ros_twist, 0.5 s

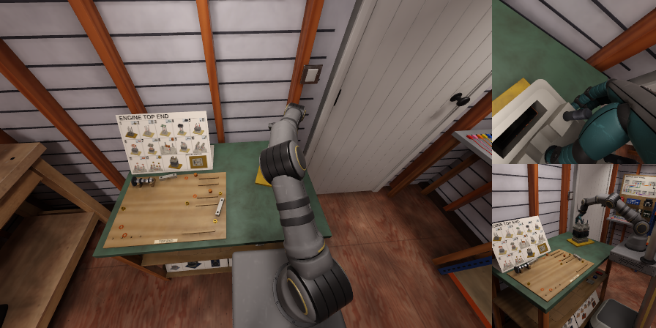R 598 -51 166, -32 11 -94, 91 -25 -34, 53, tips 13 7 105, 18 72 105, 4 72 106. Base. Camera 17 154 745, 65 -4 -76, -6 -100 0

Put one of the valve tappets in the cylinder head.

twist: {linear: {x: -0.003, y: 0.003, z: 0.049}, angular: {x: 0.00, y: 0.00, z: 0.00}}
gripper: {position: 0.053}
thumb: {thumb_x: 0.000, thumb_y: 0.000, thumb_z: 0.000}
index: {index_x: 0.000, index_y: 0.000, index_z: 0.000}
middle: {middle_x: 0.000, middle_y: 0.000, middle_z: 0.000}
cmd_vel: {linear: {x: 0.000, y: 0.000}, angular: {z: 0.000}}
